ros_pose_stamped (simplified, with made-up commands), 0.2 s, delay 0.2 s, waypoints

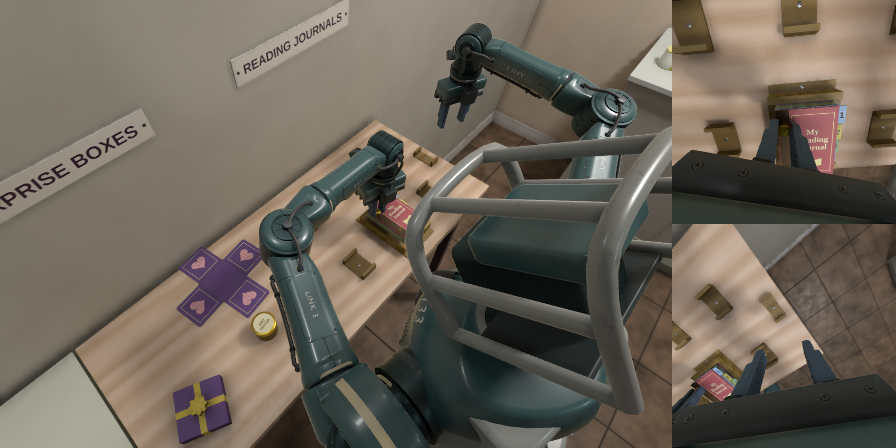R 478 -430 178, 0 -2 -100, -24 -97 2, 51. L 427 -141 73, 0 0 -100, -14 -99 0, 17. Base. Camera 33 274 822, 46 -34 -82, -60 -80 -1
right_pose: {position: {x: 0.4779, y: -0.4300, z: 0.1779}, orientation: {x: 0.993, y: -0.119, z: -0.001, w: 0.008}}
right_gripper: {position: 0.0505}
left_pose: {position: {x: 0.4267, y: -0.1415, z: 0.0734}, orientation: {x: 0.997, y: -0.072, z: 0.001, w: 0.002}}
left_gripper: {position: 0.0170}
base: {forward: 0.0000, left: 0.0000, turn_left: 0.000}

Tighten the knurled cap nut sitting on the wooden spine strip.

right_pose: {position: {x: 0.4777, y: -0.4299, z: 0.1781}, orientation: {x: 0.993, y: -0.119, z: -0.001, w: 0.008}}
left_pose: {position: {x: 0.4265, y: -0.1408, z: 0.0740}, orientation: {x: 0.964, y: -0.264, z: 0.001, w: 0.004}}
left_gripper: {position: 0.0090}
base: {forward: 0.0001, left: 0.0001, turn_left: 0.000}
